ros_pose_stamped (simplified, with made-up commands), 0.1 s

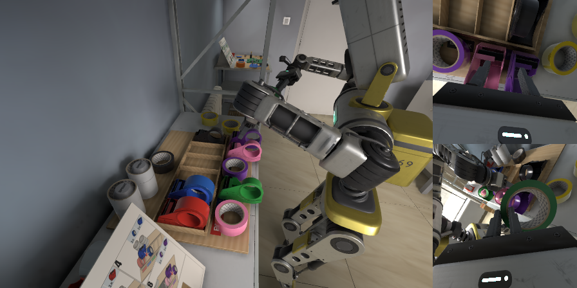R 347 -303 259, 26 85 -46, 81 -45 -38, 17. L 437 -68 119, 37 11 -92, 28 -96 0, 60. Base. Camera 202 659 605, 36 -72 -59, -89 -45 1
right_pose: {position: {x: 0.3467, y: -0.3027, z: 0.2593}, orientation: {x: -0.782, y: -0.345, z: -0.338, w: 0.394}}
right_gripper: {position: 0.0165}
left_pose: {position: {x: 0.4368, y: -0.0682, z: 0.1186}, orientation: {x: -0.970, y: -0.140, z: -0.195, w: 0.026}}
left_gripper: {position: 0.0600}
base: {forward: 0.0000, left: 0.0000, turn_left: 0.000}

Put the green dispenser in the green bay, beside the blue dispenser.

right_pose: {position: {x: 0.3468, y: -0.3025, z: 0.2598}, orientation: {x: -0.782, y: -0.345, z: -0.339, w: 0.394}}
right_gripper: {position: 0.0000}
left_pose: {position: {x: 0.4214, y: -0.0189, z: 0.1246}, orientation: {x: -0.971, y: -0.135, z: -0.193, w: 0.029}}
